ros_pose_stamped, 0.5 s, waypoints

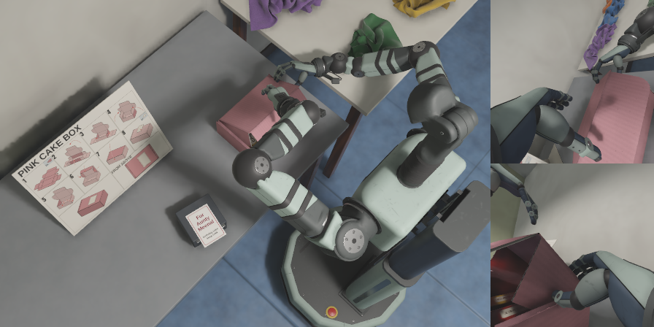R 552 -126 106, 6 90 -43, 76 24 60, 44, tips 17 14 104, 18 69 105, 4 72 105, -10 71 102. L 478 2 222, 17 1 -99, -90 41 -15, 81, tips 12 11 103, 18 -89 104, 3 -89 106, -11 -90 103. Base. Camera 42 614 1585, 25 -28 -93, -71 -70 2
right_pose: {position: {x: 0.5523, y: -0.1258, z: 0.1060}, orientation: {x: -0.370, y: -0.762, z: -0.492, w: 0.202}}
right_gripper: {position: 0.0436}
right_thumb: {thumb_x: 0.0169, thumb_y: 0.0140, thumb_z: 0.1044}
right_index: {index_x: 0.0183, index_y: 0.0687, index_z: 0.1052}
right_middle: {middle_x: 0.0040, middle_y: 0.0716, middle_z: 0.1053}
right_ring: {ring_x: -0.0101, ring_y: 0.0710, ring_z: 0.1017}
left_pose: {position: {x: 0.4780, y: 0.0019, z: 0.2218}, orientation: {x: -0.541, y: 0.837, z: -0.042, w: 0.075}}
left_gripper: {position: 0.0806}
left_thumb: {thumb_x: 0.0125, thumb_y: 0.0106, thumb_z: 0.1032}
left_index: {index_x: 0.0179, index_y: -0.0892, index_z: 0.1041}
left_middle: {middle_x: 0.0033, middle_y: -0.0891, middle_z: 0.1058}
left_ring: {ring_x: -0.0109, ring_y: -0.0904, ring_z: 0.1026}
base: {forward: 0.0000, left: 0.0000, turn_left: 0.000}

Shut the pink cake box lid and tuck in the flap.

right_pose: {position: {x: 0.5527, y: -0.1238, z: 0.0967}, orientation: {x: -0.373, y: -0.763, z: -0.488, w: 0.204}}
right_gripper: {position: 0.0494}
right_thumb: {thumb_x: 0.0130, thumb_y: 0.0075, thumb_z: 0.1044}
right_index: {index_x: 0.0173, index_y: 0.0688, index_z: 0.1052}
right_middle: {middle_x: 0.0036, middle_y: 0.0694, middle_z: 0.1052}
right_ring: {ring_x: -0.0101, ring_y: 0.0701, ring_z: 0.1021}
left_pose: {position: {x: 0.4783, y: 0.0015, z: 0.1672}, orientation: {x: -0.541, y: 0.837, z: -0.041, w: 0.075}}
left_thumb: {thumb_x: 0.0125, thumb_y: 0.0104, thumb_z: 0.1030}
left_index: {index_x: 0.0179, index_y: -0.0892, index_z: 0.1037}
left_middle: {middle_x: 0.0033, middle_y: -0.0883, middle_z: 0.1052}
left_ring: {ring_x: -0.0108, ring_y: -0.0903, ring_z: 0.1026}
